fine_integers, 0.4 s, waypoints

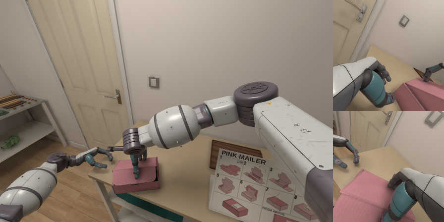R 621 67 935, -18 1 -98, 97 -16 -18, 103, tips 22 -12 152, 30 110 154, 5 113 154. L 728 274 858, -33 -85 -42, -93 36 1, 37, tips 21 -29 153, 30 -87 154, 6 -86 154. Base. Camera 153 -12 1542, 85 -11 -52, -13 -99 0
62075,6664,93488,-22975,-19437,2045,10310,2181,-1182,15242,3006,10992,15438,547,11343,15405,72817,27382,85803,11842,-17134,7449,3672,2091,-2946,15313,3012,-8679,15423,582,-8635,15410,0,0,0

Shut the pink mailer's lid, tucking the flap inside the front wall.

62528,6548,92904,-23191,-19645,1553,7875,2118,-115,15461,3002,10334,15435,547,11027,15402,72859,27392,85795,11856,-17118,7470,3650,2109,-2937,15316,3008,-8686,15408,585,-8644,15407,2,6,-1
